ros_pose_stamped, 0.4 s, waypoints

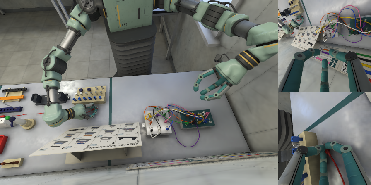R 476 -357 14, -29 65 -71, 28 -65 -71, 3, tips 0 -6 140, 11 2 143, -11 2 143. L 677 138 349, 11 -60 -79, -14 78 -61, 27, tips 0 21 146, 19 -11 147, -19 -11 146. Base. Camera 819 -153 777, -44 12 -89, 28 96 0
right_pose: {position: {x: 0.4765, y: -0.3571, z: 0.0144}, orientation: {x: -0.904, y: -0.190, z: 0.079, w: 0.374}}
right_gripper: {position: 0.0030}
right_thumb: {thumb_x: 0.0000, thumb_y: -0.0058, thumb_z: 0.1402}
right_index: {index_x: 0.0115, index_y: 0.0021, index_z: 0.1430}
right_middle: {middle_x: -0.0108, middle_y: 0.0023, middle_z: 0.1425}
left_pose: {position: {x: 0.6767, y: 0.1376, z: 0.3493}, orientation: {x: -0.082, y: 0.943, z: -0.322, w: 0.029}}
left_gripper: {position: 0.0274}
left_thumb: {thumb_x: 0.0000, thumb_y: 0.0214, thumb_z: 0.1462}
left_index: {index_x: 0.0190, index_y: -0.0112, index_z: 0.1466}
left_middle: {middle_x: -0.0188, middle_y: -0.0107, middle_z: 0.1465}
base: {forward: 0.0000, left: 0.0000, turn_left: 0.000}

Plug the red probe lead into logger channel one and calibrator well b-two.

right_pose: {position: {x: 0.4834, y: -0.3413, z: 0.0472}, orientation: {x: -0.905, y: -0.190, z: 0.080, w: 0.373}}
right_gripper: {position: 0.0028}
right_thumb: {thumb_x: 0.0000, thumb_y: 0.0020, thumb_z: 0.1355}
right_index: {index_x: -0.0136, index_y: -0.0047, index_z: 0.1260}
right_middle: {middle_x: 0.0122, middle_y: -0.0047, middle_z: 0.1276}
left_pose: {position: {x: 0.6770, y: 0.1371, z: 0.3492}, orientation: {x: -0.081, y: 0.943, z: -0.321, w: 0.029}}
left_gripper: {position: 0.0275}
left_thumb: {thumb_x: 0.0000, thumb_y: 0.0219, thumb_z: 0.1462}
left_index: {index_x: 0.0194, index_y: -0.0115, index_z: 0.1467}
left_middle: {middle_x: -0.0195, middle_y: -0.0110, middle_z: 0.1463}
base: {forward: 0.0000, left: -0.0001, turn_left: 0.000}
